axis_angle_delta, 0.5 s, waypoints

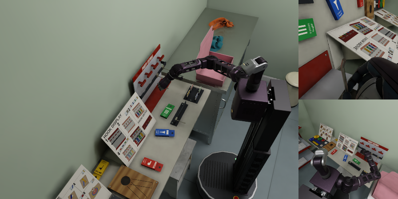R 624 -207 199, 61 -32 -72, 25 95 -21, 0, tips 15 32 90, 16 46 91, 5 37 55, -8 35 49, -18 35 44. Base. Camera 328 1053 1527, 20 -63 -75, -97 -22 -6

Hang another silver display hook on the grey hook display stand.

position: 4.9 -1.8 0.8; rotation: 0.39 -0.92 -0.02 0.5; thumb: 0.0 0.3 -0.2; index: 0.0 -0.2 -0.1; middle: 0.0 0.0 0.0; ring: 0.0 -0.2 0.2; little: 0.0 0.0 0.0
base: 0.0 0.0 -0.1
